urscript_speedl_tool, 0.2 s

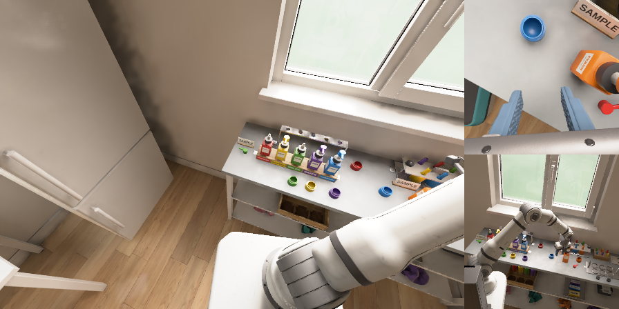R 707 624 283, -5 99 14, 97 1 25, 45. Base. Camera 750, 0 79 62, 100 0 0

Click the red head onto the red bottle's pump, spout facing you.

speedl(in_tool([-0.193, 0.170, 0.048, 0.15, 0.11, -0.98]), a=5)
rq_move(151)
set_base([0.000, 0.000, 0.00])
